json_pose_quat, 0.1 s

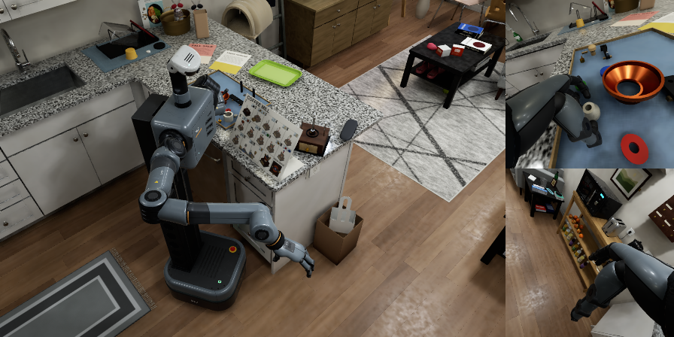R 627 -446 314, 0 0 -100, 100 7 0, 96, tips 16 -13 122, 29 106 123, 6 107 124, -18 107 121. L -121 638 16, 10 34 -93, 96 -28 0, 29, tips 17 -15 108, 27 -78 109, 6 -44 75, -13 -40 67. Base. Camera 739 -1152 1494, -23 66 -71, 95 30 -2
{"right": {"position": [0.627, -0.446, 0.314], "rotation": [0.001, -0.683, -0.730, 0.000], "gripper": 0.096, "thumb": [0.016, -0.013, 0.122], "index": [0.029, 0.106, 0.123], "middle": [0.006, 0.107, 0.124], "ring": [-0.018, 0.107, 0.121]}, "left": {"position": [-0.121, 0.638, 0.016], "rotation": [0.110, -0.785, -0.592, -0.144], "gripper": 0.029, "thumb": [0.017, -0.015, 0.108], "index": [0.027, -0.078, 0.109], "middle": [0.006, -0.044, 0.075], "ring": [-0.013, -0.040, 0.067]}, "base": [0.000, 0.000, 0.000]}

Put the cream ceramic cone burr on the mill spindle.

{"right": {"rotation": [0.001, -0.683, -0.730, -0.001], "thumb": [0.017, -0.012, 0.122], "index": [0.029, 0.107, 0.123]}, "left": {"position": [-0.121, 0.637, 0.008], "thumb": [0.018, -0.015, 0.108]}, "base": [0.000, 0.000, -0.001]}
